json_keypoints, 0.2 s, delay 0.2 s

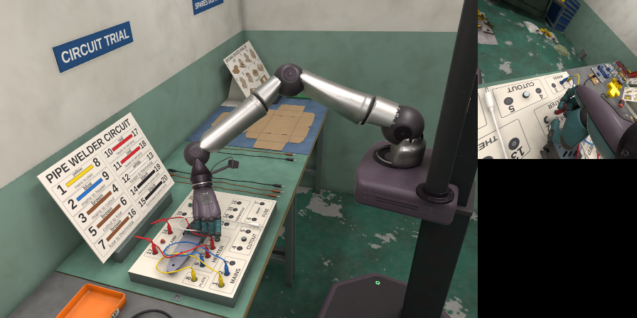R 471 400 853, 0 0 -100, -68 73 0, 11, tips 18 28 107, 18 66 108, 7 43 74, -10 40 67, -21 39 60. Base. Camera -59 1083 1591, 46 -73 -50, -86 -50 -7
{"arm": {"points": [471.4, 400.0, 972.9, 482.0, 388.6, 852.8, 460.8, 411.4, 852.9], "thumb": [17.7, 28.3, 106.7], "index": [17.7, 65.5, 107.6], "middle": [6.5, 43.2, 74.0], "ring": [-10.4, 39.9, 66.8], "little": [-21.4, 39.0, 59.7]}, "base": [0.0, 0.0, 0.000]}

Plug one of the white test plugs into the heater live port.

{"arm": {"points": [475.2, 399.5, 971.9, 482.6, 391.5, 851.9, 467.6, 407.5, 851.9], "thumb": [17.7, 33.1, 106.7], "index": [18.9, 56.6, 107.7], "middle": [6.6, 43.3, 74.4], "ring": [-10.4, 40.0, 66.9], "little": [-21.0, 39.1, 59.5]}, "base": [0.0, -0.1, 0.000]}
